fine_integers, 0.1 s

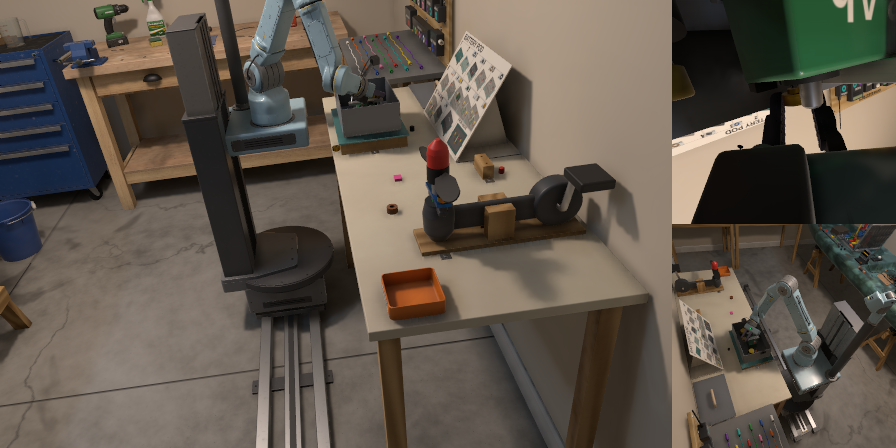R 433 -214 953, 70 51 -50, -58 81 0, 24. Base. Camera 226 -1924 1539, 1 85 -52, 99 -7 -11
43291,-21388,95307,-6475,20130,3757,2385,0,0,0

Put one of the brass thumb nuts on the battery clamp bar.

43281,-21488,95406,-6467,20124,3763,3409,-1,-3,0
